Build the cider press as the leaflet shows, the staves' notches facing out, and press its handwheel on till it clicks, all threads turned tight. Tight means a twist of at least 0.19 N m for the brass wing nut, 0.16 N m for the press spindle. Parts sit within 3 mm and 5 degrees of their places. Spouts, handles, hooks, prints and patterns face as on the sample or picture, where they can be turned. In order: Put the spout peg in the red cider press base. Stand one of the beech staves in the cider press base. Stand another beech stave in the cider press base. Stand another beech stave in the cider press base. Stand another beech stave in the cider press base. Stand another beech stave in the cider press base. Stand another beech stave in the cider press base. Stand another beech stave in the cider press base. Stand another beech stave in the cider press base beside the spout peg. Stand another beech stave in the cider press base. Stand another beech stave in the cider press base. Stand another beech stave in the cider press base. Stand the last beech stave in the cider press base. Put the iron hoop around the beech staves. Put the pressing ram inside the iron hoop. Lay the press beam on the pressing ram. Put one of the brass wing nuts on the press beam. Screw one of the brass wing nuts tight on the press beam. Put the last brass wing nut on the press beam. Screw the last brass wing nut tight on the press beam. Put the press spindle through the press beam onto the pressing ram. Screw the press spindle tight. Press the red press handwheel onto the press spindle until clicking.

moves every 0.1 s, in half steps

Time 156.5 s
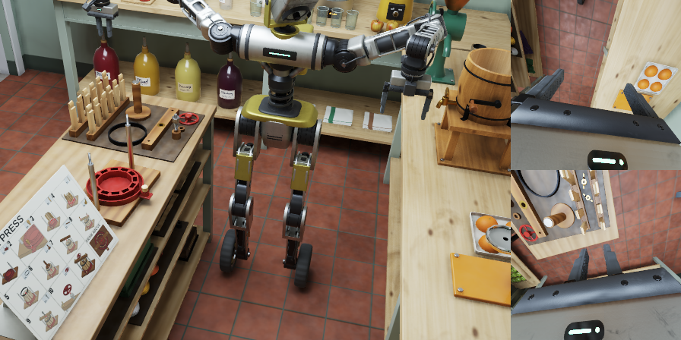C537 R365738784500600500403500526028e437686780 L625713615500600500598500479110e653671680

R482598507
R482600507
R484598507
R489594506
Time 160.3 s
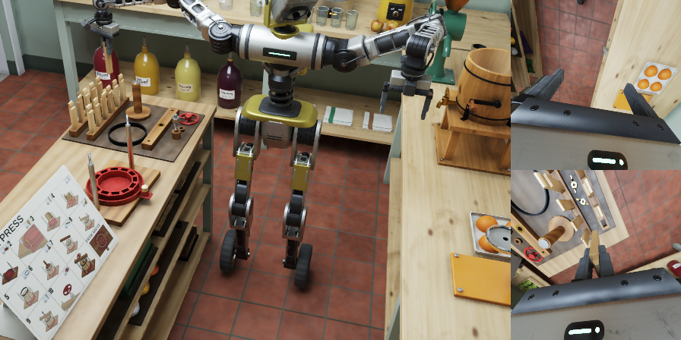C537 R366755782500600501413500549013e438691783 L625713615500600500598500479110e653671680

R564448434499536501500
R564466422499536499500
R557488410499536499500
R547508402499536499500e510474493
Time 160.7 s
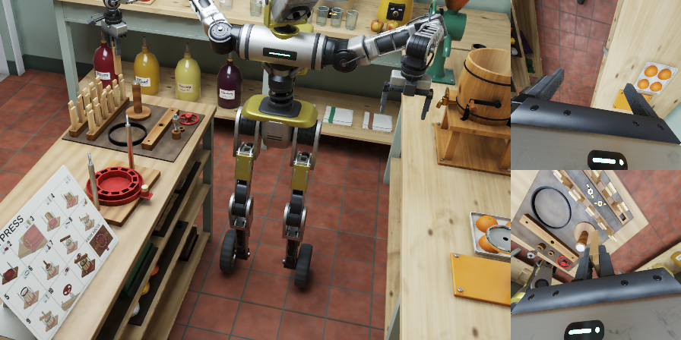C537 R379747765500600501429499571013e448679785 L625713615500600500598500479110e653671680

R533526400499538499500e489488486
R518540400499538499500
R504552405499536499500
R496562411499536501500
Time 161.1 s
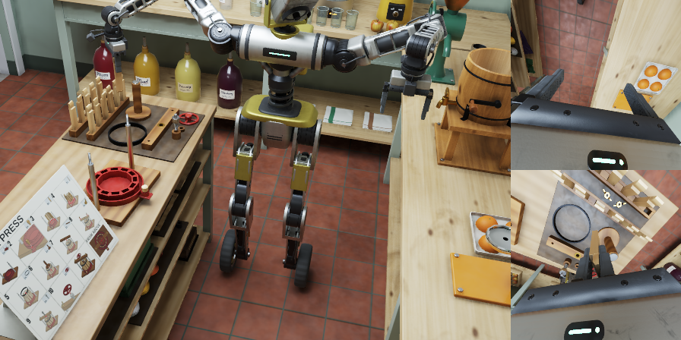C537 R384757742501600500454500589013e442677780 L625713615500600500598500479110e653671680

R489572421499534501500
R486582432500534500500
R486586449500532500500
R487584465499528501500e458536466
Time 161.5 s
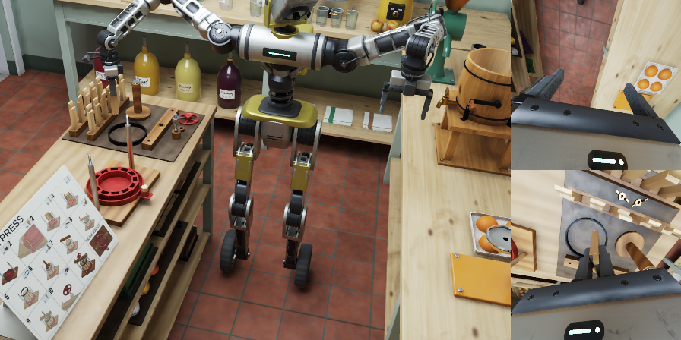C537 R381775729501600500476500597013e429682770 L625713615500600500598500479110e653671680

R493564482499520501500e472528477
R496540493499512501500e484518487
R499518499
hold
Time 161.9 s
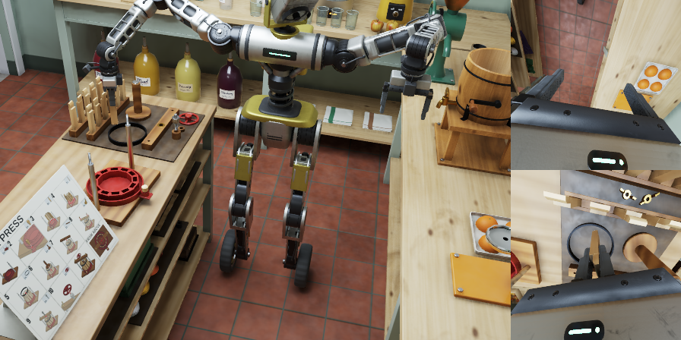C537 R380782727500600500484500599013e425687767 L625713615500600500598500479110e653672680

hold
hold
B501500500
B507500500
B518500500
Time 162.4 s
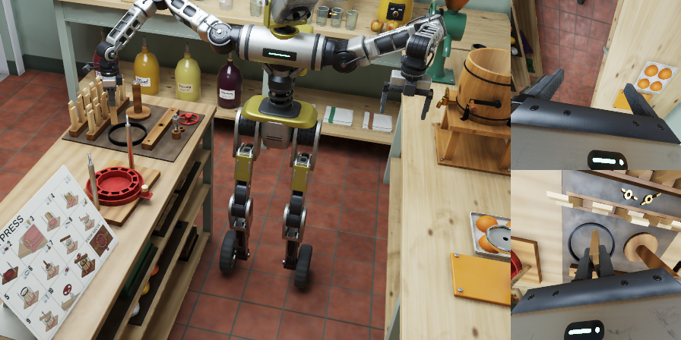C537 R380782726500600499484501599013e425687766 L625713614500600500598500479110e653672679

B531500501
B543500502
B552500502
B559500502
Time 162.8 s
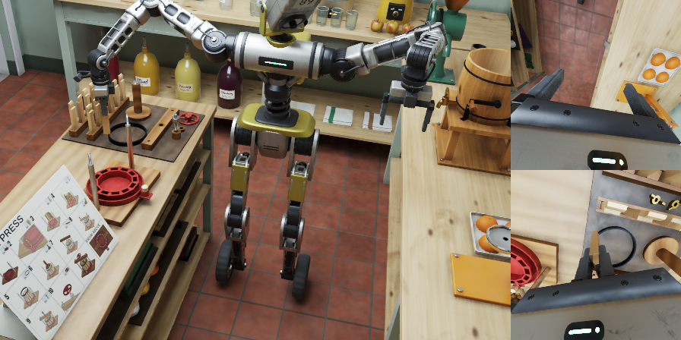C537 R376782706500600499483501599013e421687749 L621713595500600500598500479110e650672663

R500500500 B563500502
B564500502
B561500502
B556500502
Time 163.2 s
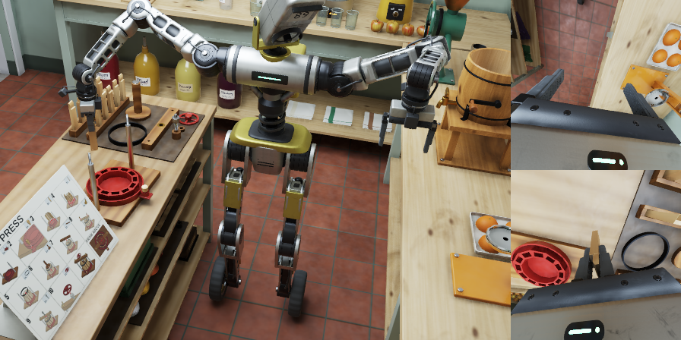C537 R370782678500600500483500598013e415687721 L616714569500600500598500480110e644672637

B549500502
B539500501
B527500501
R500500503500500500500 B514500500
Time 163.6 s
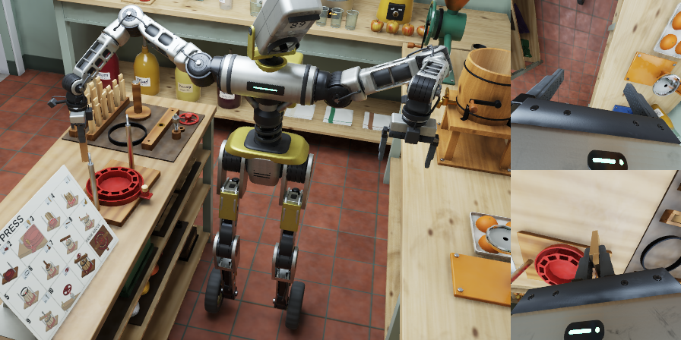C537 R367782662500600500482500598013e411687704 L613714554500600500598500480110e641672620

hold
hold
hold
hold
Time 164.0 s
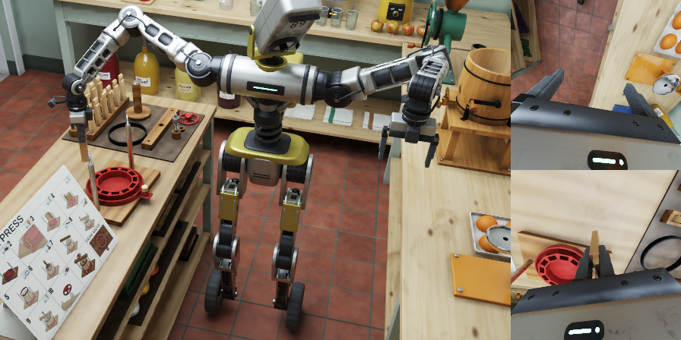C537 R367782663500600500482500598013e411687703 L613713554500600500598500480110e640672619

hold
hold
hold
R501490499500504500500
R501480496500510500500
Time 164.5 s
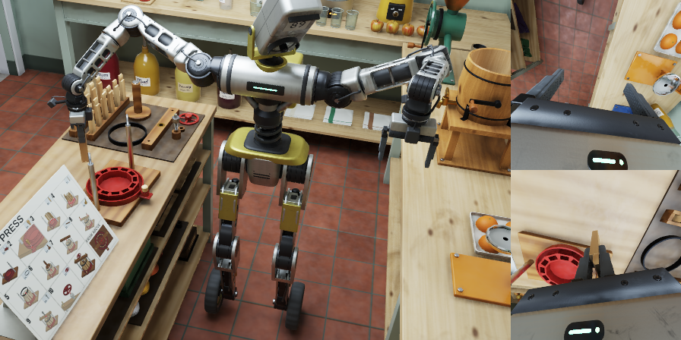C537 R367782662500600500483500598013e411686703 L613713554500600500598500480110e640672619

R507466484500520500500
R513458473500528500500
R520458460500532500500
R525466449500536500500
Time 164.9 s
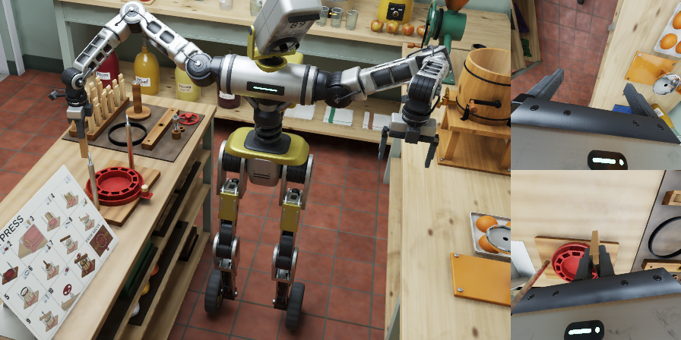C537 R369774657500600500502500600013e413683702 L613713554500600500598500480110e640672619

R527476445500536500500
R528484443500536500500
R527490442499538499500
R527494442499538499500e483512480
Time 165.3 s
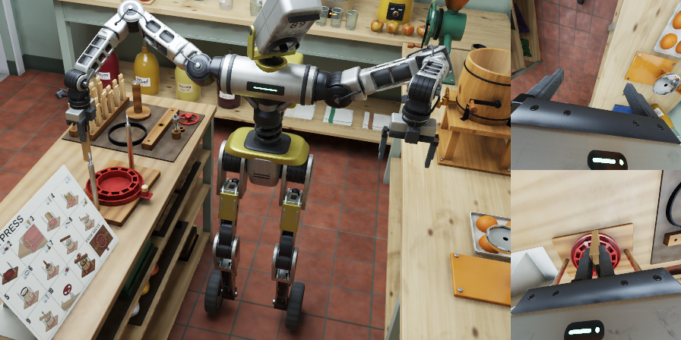C537 R375770646499600500526500597013e411681698 L613713554500600500598500480110e640672619

R527498442500536500500
R528502441500536500500
R530508442500538500500
R528512441499538499500
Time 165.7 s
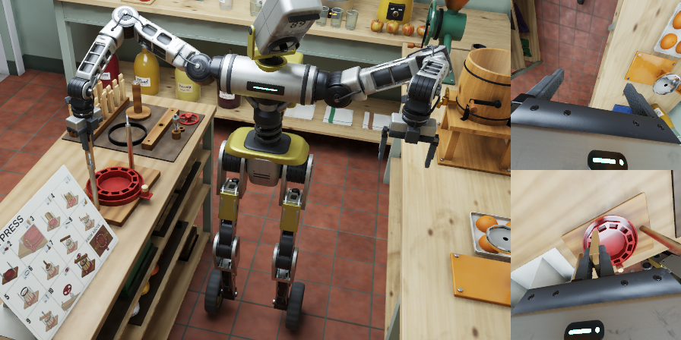C537 R381770632500600500554500584013e406685693 L613713554500600500598500480110e640671619

R525520446499534499500
R521526453500530500500
R514526469500524500500
R507522484500516500500
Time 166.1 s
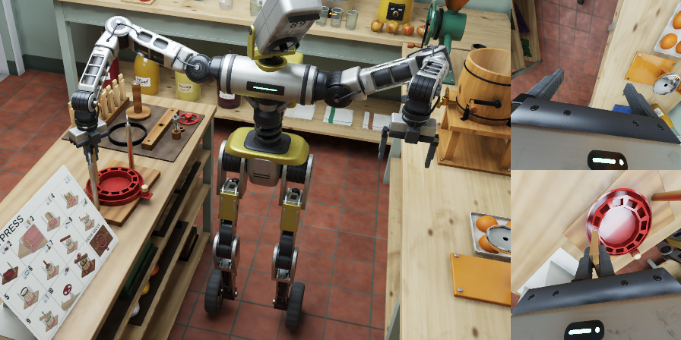C537 R386775622500600500572500570013e402691686 L613713554500600500598500480110e640671619

hold
R501504499
hold
hold
R501508499
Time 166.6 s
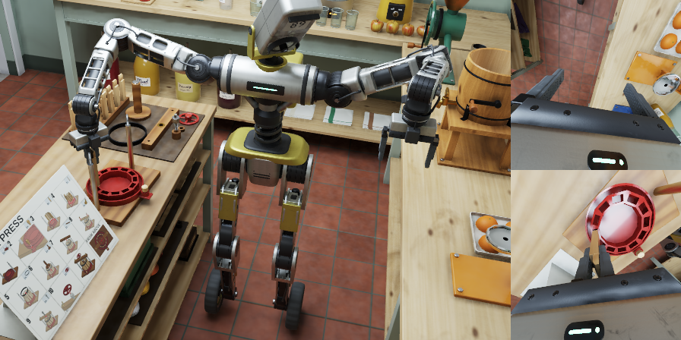C537 R386777621500600500574500568013e402692686 L613713554500600500598500480110e640671619

R501520499
R500532497
R499538499
R500538500
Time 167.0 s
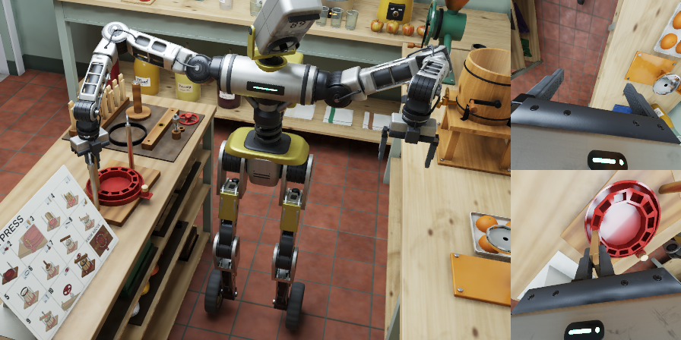C537 R386783621500600500573500568013e400695684 L613713554500600500598500480110e640671619

R500532500
R500518500
R500506500
hold
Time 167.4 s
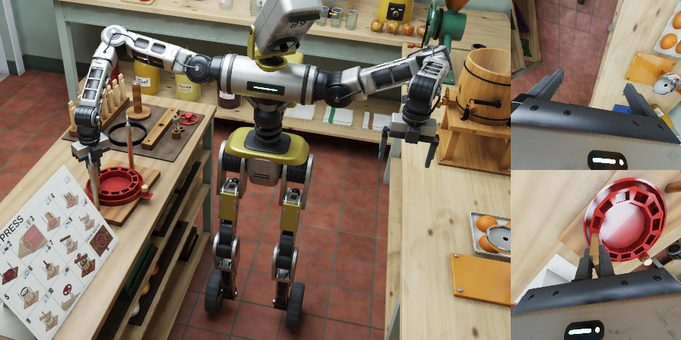C537 R386787621500600500573500568013e400696683 L613713554500600500598500480110e640671619

hold
R500502500500500500515
hold
hold
hold
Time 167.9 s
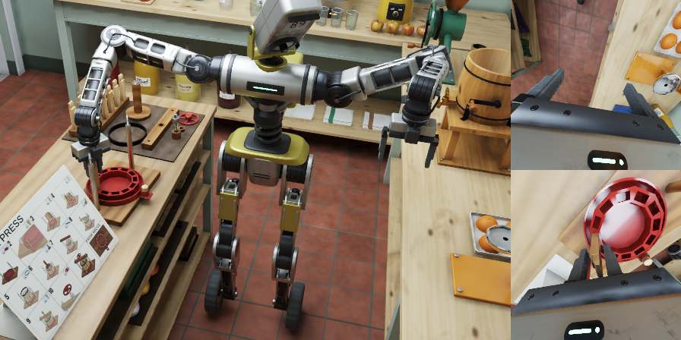C537 R386787621500600500574500568028e400697682 L613713554500600500598500480110e640671619

R500492500
R500480500
R500458500
R500434503500498500500
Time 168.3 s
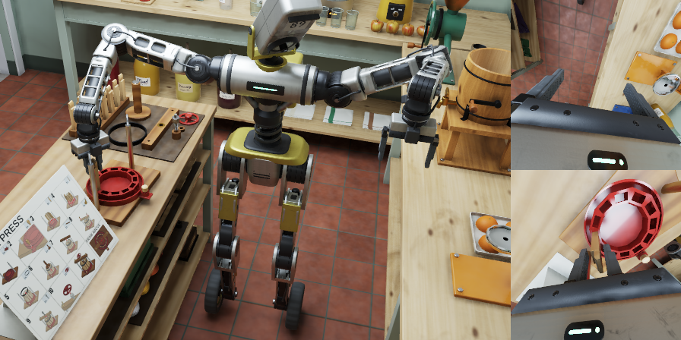C537 R386783621500600500574500568028e400694684 L613713554500600500598500480110e640671619

R492424514500488500500
R480430537500476500500e524460538
R470444558500468500500
R465460575500464500500
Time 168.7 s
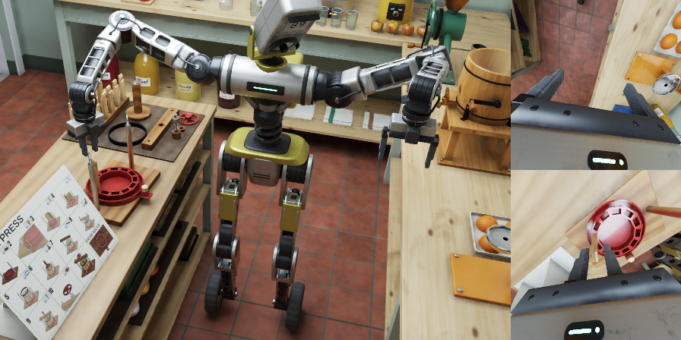C537 R383768628500600500562500578028e406686691 L613713554500600500598500480110e640672619

R463474579500462500500
R466482582500462500500
R469488582500462500500
R470490583500462500500
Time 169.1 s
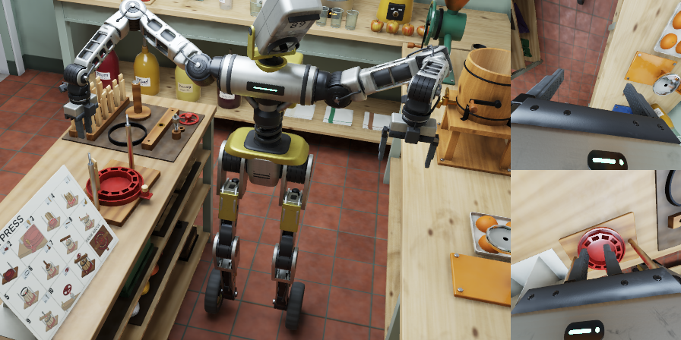C537 R376764644500600499542500591028e413679701 L613713554500600500598500480110e640672619

R473494583501462501500e530498541
R476496583503462500500
R480498582501462499500
R482498581500462500500
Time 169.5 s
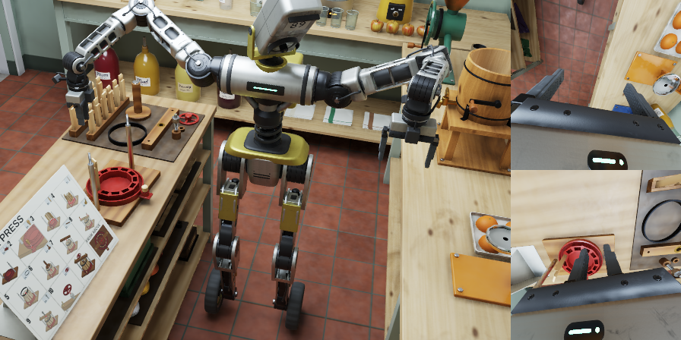C537 R370762664500600500511500599028e419679709 L613713554500600500598500480110e640672619

R483500582500462500500
R483500582500462500500
R487502581501462501500e524516533
R489504582501462501500
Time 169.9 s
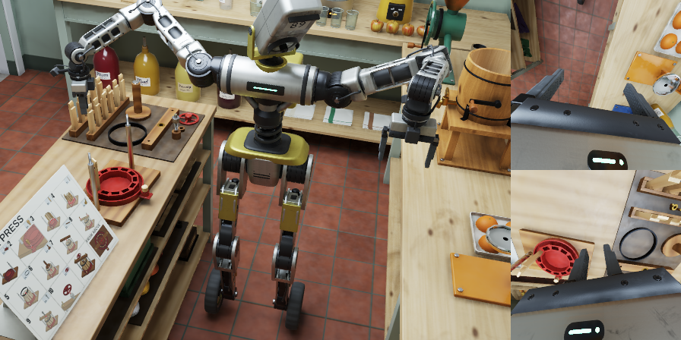C537 R367762679500600499487501599028e425681716 L613713554500600500598500480110e640672619

R491506582500462500500
R491506582500462500500
R491506582500462500500
R494506582503462500500
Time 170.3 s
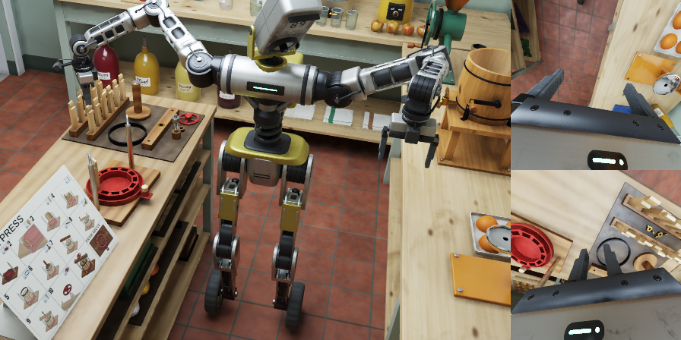C537 R365764697500600499460501592028e430685721 L613713554500600500598500480110e640672619

R499508583503462500500
R500510585500462500500e520528523
R500510585500462500500e518530521
R501510583500462500500e514528517
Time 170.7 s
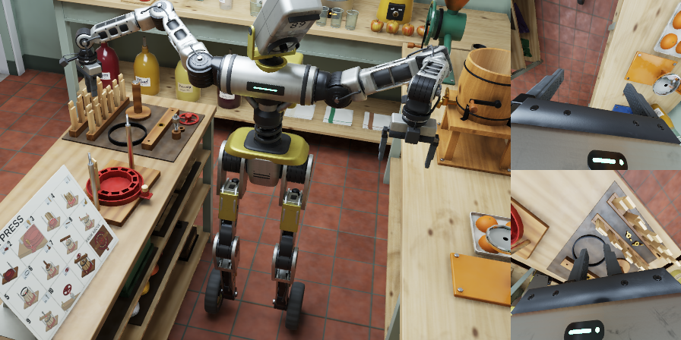C537 R365766717500600499433501574028e434690726 L613713554500600500598500480110e640672619

R506512585500462500500e513528516
R508514588500462500500
R510516589501462501500
R511518588501462501500
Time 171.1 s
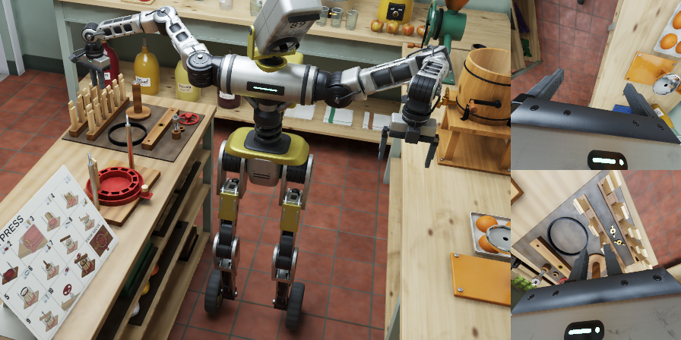C537 R367769736500600499415500553028e436696729 L613713554500600500598500480110e640672619

R516522586500464500500
R518526583501466499500
R516526566501472499500
R510522541500480500500
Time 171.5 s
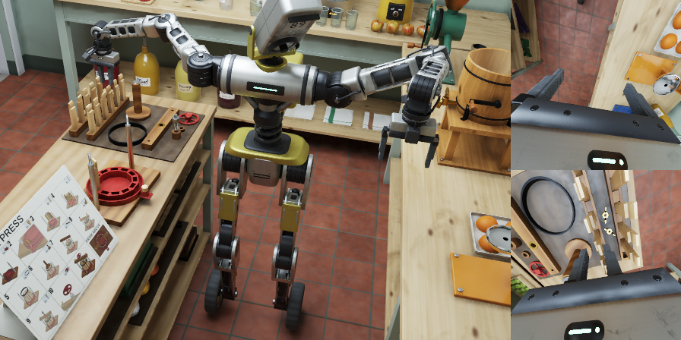C537 R370774753501600500405501531028e436703730 L613713554500600500598500480110e640672619

R504516518501488501500
hold
hold
hold
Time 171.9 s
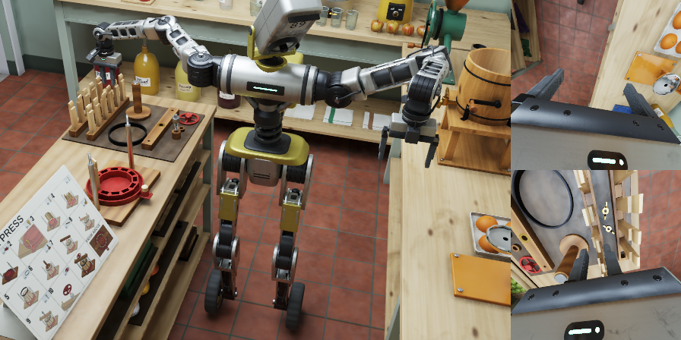C537 R371776756500600500403500526028e436705730 L613713554500600500598500480110e640672619

hold
hold
R499508499
R497520497500502500500
R497536497
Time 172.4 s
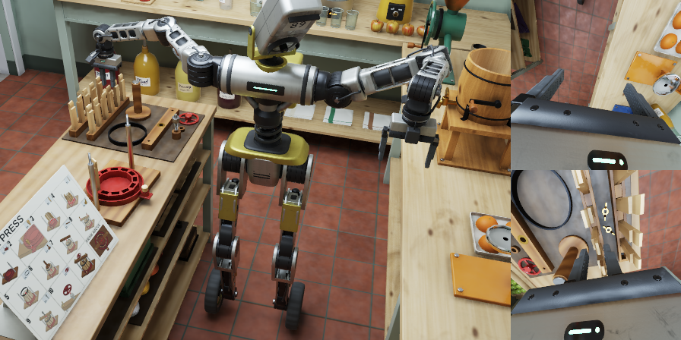C537 R371779755500600500404500527028e436706730 L613713554500600500598500480110e640672619

R499550499
R500556500
R501554499
R501542499
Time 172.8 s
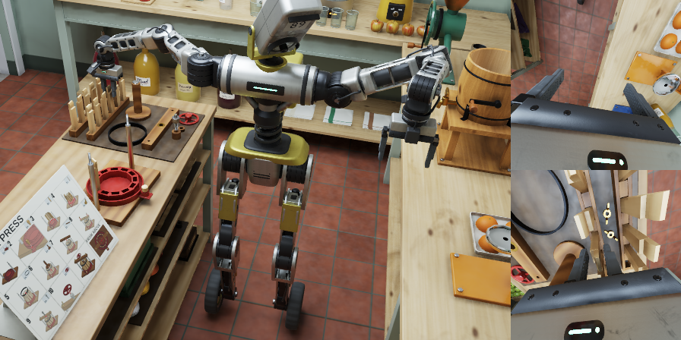C537 R371790755500600500404500527028e434713729 L613713554500600500598500480110e640672619

R500526500
R499512501
hold
hold
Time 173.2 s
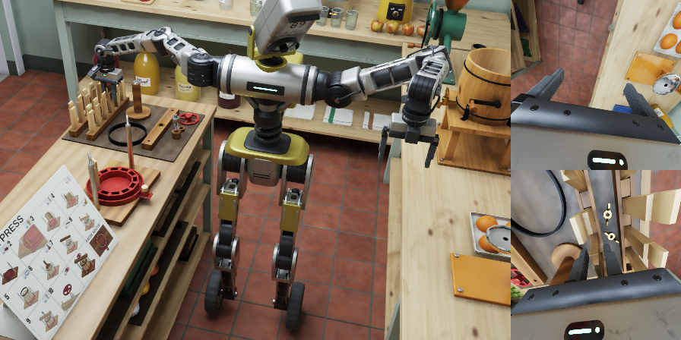C537 R370793755500600500404500527028e433715728 L613713554500600500598500480110e640672619

R500500500500500500472
hold
hold
hold
R500498500
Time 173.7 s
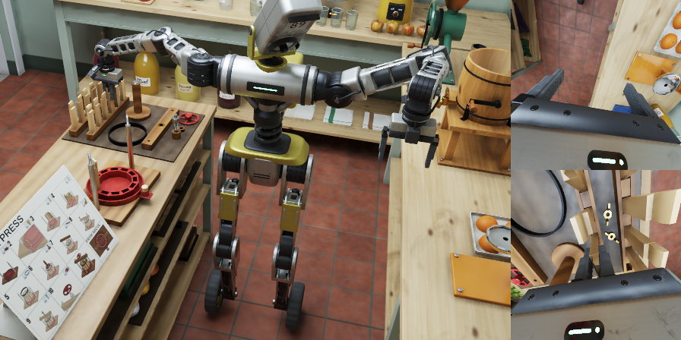C537 R370793755500600500404500527013e433715728 L613713554500600500598500480110e640672619

R500486500
R501470501
R501448501
R501430499
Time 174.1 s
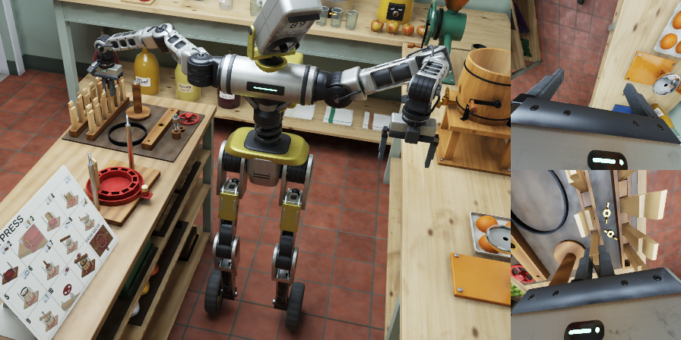C537 R371788755500600500404500527013e435711729 L613713554500600500598500480110e640672619

R501420499
R500418500e513462504
R499426499499510501500e508466503
R499434499500520500500
